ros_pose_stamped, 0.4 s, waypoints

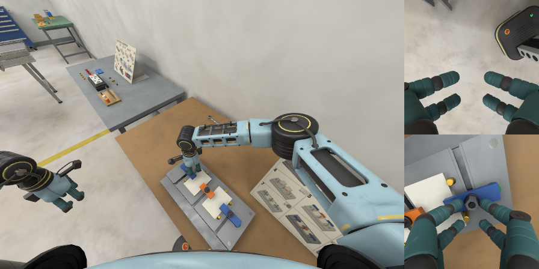R 423 51 82, 0 0 -100, 90 43 0, 24, tips 18 -20 131, 19 20 131, -19 20 131, -19 -19 131. L 273 450 162, 0 1 -100, -58 -82 -1, 29, tips 19 23 109, 19 -23 109, -19 -23 109, -19 23 109. Base. Head 0 50. Camera 130 2 669, 64 0 -76, 0 -100 0
right_pose: {position: {x: 0.4234, y: 0.0514, z: 0.0815}, orientation: {x: -0.532, y: -0.847, z: 0.000, w: 0.002}}
right_gripper: {position: 0.0236}
right_thumb: {thumb_x: 0.0185, thumb_y: -0.0202, thumb_z: 0.1314}
right_index: {index_x: 0.0186, index_y: 0.0195, index_z: 0.1306}
right_middle: {middle_x: -0.0186, middle_y: 0.0198, middle_z: 0.1308}
right_ring: {ring_x: -0.0186, ring_y: -0.0194, ring_z: 0.1308}
left_pose: {position: {x: 0.2732, y: 0.4504, z: 0.1615}, orientation: {x: -0.953, y: 0.302, z: -0.001, w: 0.003}}
left_gripper: {position: 0.0291}
left_thumb: {thumb_x: 0.0186, thumb_y: 0.0227, thumb_z: 0.1086}
left_index: {index_x: 0.0186, index_y: -0.0226, index_z: 0.1087}
left_middle: {middle_x: -0.0186, middle_y: -0.0229, middle_z: 0.1089}
left_ring: {ring_x: -0.0186, ring_y: 0.0235, ring_z: 0.1090}
base: {forward: 0.0000, left: 0.0000, turn_left: 0.000}
head: {pan: -0.001, tilt: 0.868}

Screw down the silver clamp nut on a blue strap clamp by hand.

right_pose: {position: {x: 0.4339, y: 0.0682, z: 0.0813}, orientation: {x: 0.000, y: -1.000, z: -0.001, w: 0.004}}
right_thumb: {thumb_x: 0.0185, thumb_y: -0.0202, thumb_z: 0.1315}
right_index: {index_x: 0.0186, index_y: 0.0196, index_z: 0.1306}
right_middle: {middle_x: -0.0186, middle_y: 0.0195, middle_z: 0.1310}
right_ring: {ring_x: -0.0186, ring_y: -0.0196, ring_z: 0.1309}
left_pose: {position: {x: 0.2733, y: 0.4503, z: 0.1615}, orientation: {x: -0.953, y: 0.302, z: -0.001, w: 0.003}}
left_gripper: {position: 0.0295}
left_thumb: {thumb_x: 0.0186, thumb_y: 0.0234, thumb_z: 0.1085}
left_index: {index_x: 0.0186, index_y: -0.0233, index_z: 0.1087}
left_middle: {middle_x: -0.0186, middle_y: -0.0227, middle_z: 0.1090}
left_ring: {ring_x: -0.0186, ring_y: 0.0239, ring_z: 0.1085}
base: {forward: 0.0000, left: -0.0001, turn_left: 0.000}
